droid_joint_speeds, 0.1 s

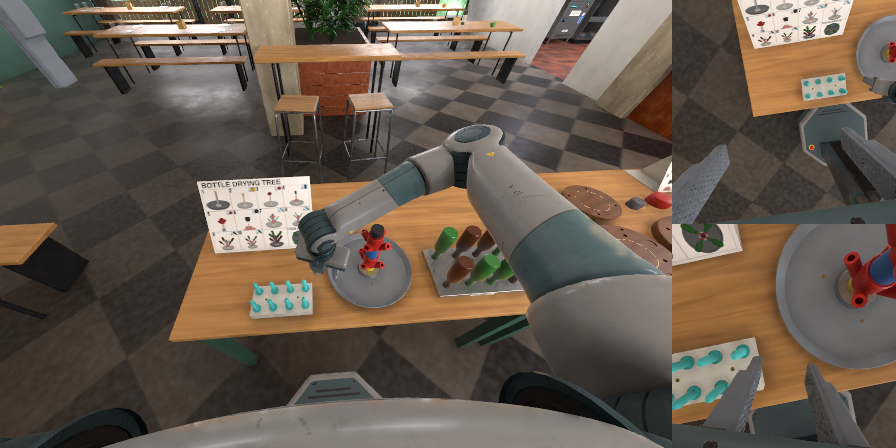R joints 85 12 -112 119 -114 77 132, 457 4 188, 15 -3 -99, -34 -94 -3, 49. L joints -8 138 32 100 140 -95 31, 447 359 723, 0 0 -100, 0 -100 0, 128. Torso joints 869. Base. Camera 132 -4 810, 64 -5 -77, -7 -100 0

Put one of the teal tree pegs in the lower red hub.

[-0.14, -0.48, -0.22, -0.15, -0.28, -0.04, -0.24, 0.72, 0.00, 0.01, 0.00, 0.00, 0.00, 0.00, 0.00, 0.00, -0.001, 0.000, 0.000, 0.00]
